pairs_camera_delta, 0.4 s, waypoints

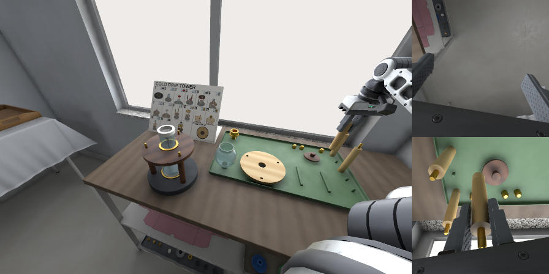R 524 -33 533, 2 73 68, -99 -5 9, 20. L -372 -6 -2, 0 82 57, -64 44 -63, 110. Base. Head -31 35. Camera 466, 0 -82 -57

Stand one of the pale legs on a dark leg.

R: position x=-149 y=-25 z=-36 rotation rx=-0.3 ry=-2.1 rz=-0.8 grip=-11 | L: position x=+0 y=+0 z=+0 | base forward=+0 left=+0 turn_left=+0.0
